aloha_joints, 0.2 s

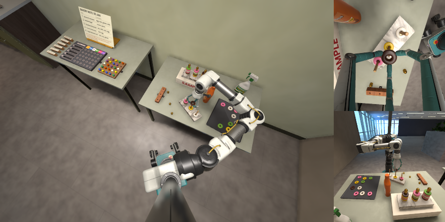R joints 78 75 -65 107 -92 99 96, 464 -363 159, 0 0 -100, -42 91 0, 39, tips 0 -27 199, 22 13 199, -22 13 199. Torso joints 265. Base. Camera 128 -26 1039, 35 -10 -93, -29 -96 0
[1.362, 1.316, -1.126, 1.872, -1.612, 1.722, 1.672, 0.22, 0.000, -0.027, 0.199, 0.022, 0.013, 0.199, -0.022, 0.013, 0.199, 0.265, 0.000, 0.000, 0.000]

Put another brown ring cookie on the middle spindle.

[1.308, 1.323, -1.150, 1.873, -1.644, 1.650, 1.664, 0.14, 0.000, -0.019, 0.197, 0.013, 0.006, 0.196, -0.014, 0.008, 0.196, 0.265, 0.000, 0.000, 0.000]
